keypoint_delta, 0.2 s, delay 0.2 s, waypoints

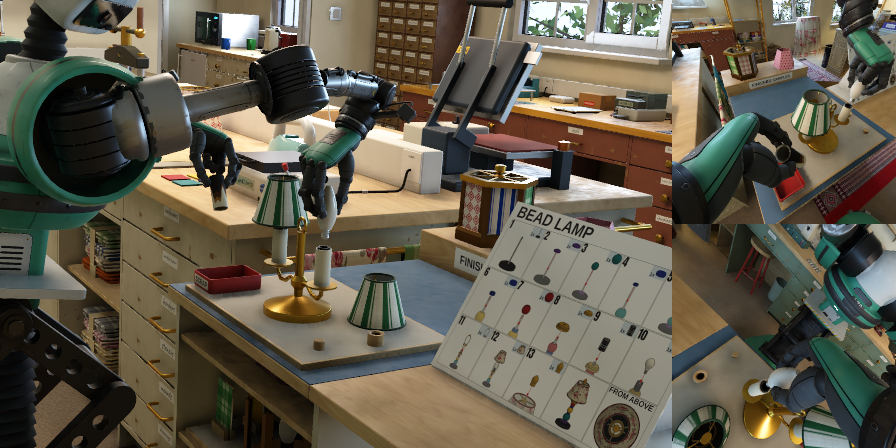R 9 350 1657, 1 100 0, -73 1 -68, 24, tips 15 27 124, 24 66 125, 6 67 125, -10 42 56, -22 42 51. L -203 350 1854, 21 82 -53, -93 0 -36, 22, tips 15 -28 124, 23 -65 126, 6 -65 125, -10 -42 57, -22 -41 52. Base. Camera 572, 1 22 98, 100 -6 0

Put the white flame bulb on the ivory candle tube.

R496504504487500491514499505t501512497i499494498m500494498r500499500l501500500 L500500500514499504488499494t500493499i500504499m500504500r500500500l500500500 B500500500
